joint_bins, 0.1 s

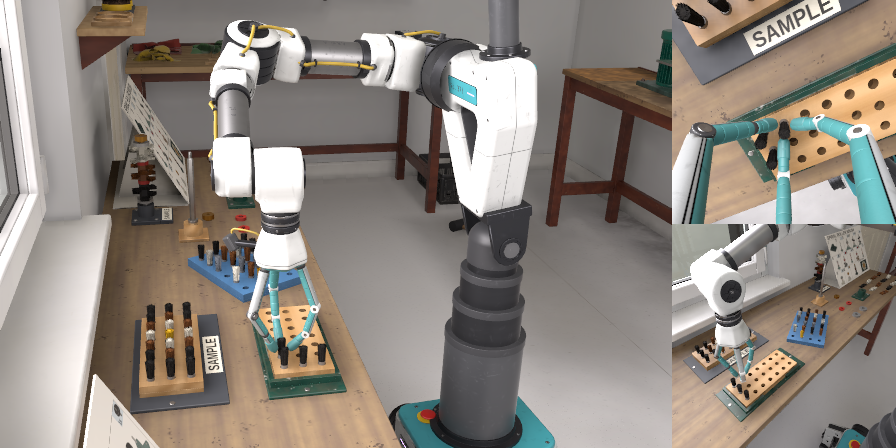R joints 106 1 -113 86 -80 68 51, 460 155 54, 0 0 -100, -86 -51 0, 18, tips 0 -15 199, 13 8 199, -14 8 200. Torso joints 245. Base. Camera 690 1234 700, -26 -89 -37, -96 27 2

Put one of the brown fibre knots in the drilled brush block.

128 128 128 128 128 128 128 30 128 128 128 128 128 128 128 128 128 128 128 128 128
